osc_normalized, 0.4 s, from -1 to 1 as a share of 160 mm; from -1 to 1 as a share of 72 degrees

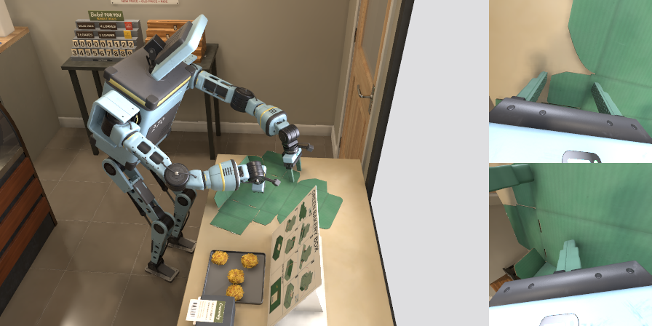R 598 -8 16, -6 58 -82, 21 -79 -57, 0. L 707 122 16, 22 -5 -98, -4 -100 4, 85. Base. Camera 1144 -1343 1259, -34 71 -61, 91 41 -2

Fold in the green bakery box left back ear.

[0.000, 0.000, 0.000, 0.000, 0.000, 0.000, 1.00, -0.013, -0.089, 0.005, 0.000, 0.000, 0.000, -0.54, -0.001, 0.001, 0.001]
